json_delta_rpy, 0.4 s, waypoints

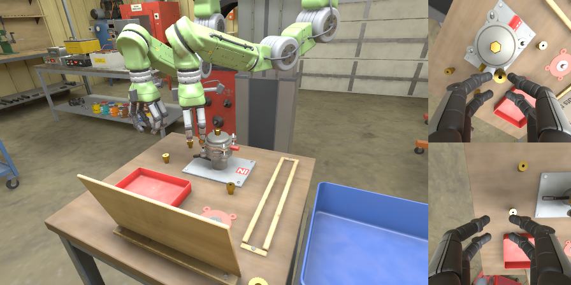R 452 -216 946, 0 0 -100, 0 100 0, 32, tips 18 -24 146, 18 24 147, -18 24 146, -18 -24 146. L 457 -46 956, 0 0 -100, 80 59 0, 25, tips 18 21 147, 18 -20 146, -18 -19 146, -18 19 147. Base. Camera 975 296 1251, -78 -42 -47, -45 89 -5

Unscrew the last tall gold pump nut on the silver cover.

{"right": {"position": {"x": -0.2, "y": 0.2, "z": 0.1}, "grip": 0.26, "thumb": {"thumb_x": 0.0, "thumb_y": -0.1, "thumb_z": 0.0}, "index": {"index_x": 0.0, "index_y": 0.7, "index_z": -0.3}, "middle": {"middle_x": 0.0, "middle_y": 0.1, "middle_z": -0.1}, "ring": {"ring_x": 0.0, "ring_y": -0.2, "ring_z": 0.0}}, "left": {"position": {"x": -16.3, "y": -1.6, "z": -0.1}, "rotation": {"roll": 0.0, "pitch": 0.1, "yaw": -54.7}, "thumb": {"thumb_x": 0.0, "thumb_y": 0.1, "thumb_z": 0.0}, "index": {"index_x": 0.0, "index_y": -0.6, "index_z": 0.0}, "middle": {"middle_x": 0.0, "middle_y": -0.9, "middle_z": 0.2}, "ring": {"ring_x": 0.0, "ring_y": 2.0, "ring_z": 0.0}}, "base": {"forward": -0.1, "left": 0.0, "turn_left": 0.0}}
